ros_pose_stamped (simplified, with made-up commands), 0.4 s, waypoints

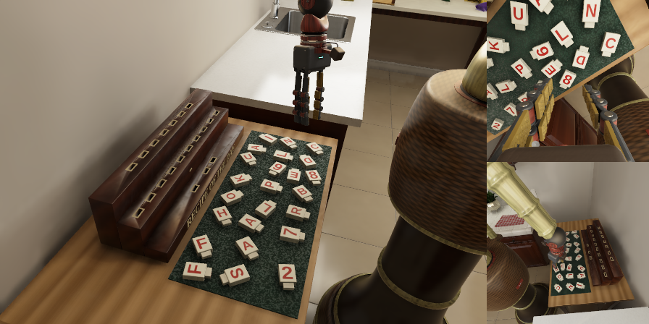R 414 162 178, -18 12 -98, -29 -95 -6, 46. Camera 76 970 645, 45 -67 -60, -81 -59 5
pose: {position: {x: 0.4139, y: 0.1619, z: 0.1784}, orientation: {x: -0.984, y: 0.144, z: 0.099, w: 0.046}}
gripper: {position: 0.0458}

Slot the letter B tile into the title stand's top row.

pose: {position: {x: 0.3552, y: 0.2614, z: 0.0825}, orientation: {x: -0.963, y: 0.208, z: 0.166, w: 0.035}}
gripper: {position: 0.0461}
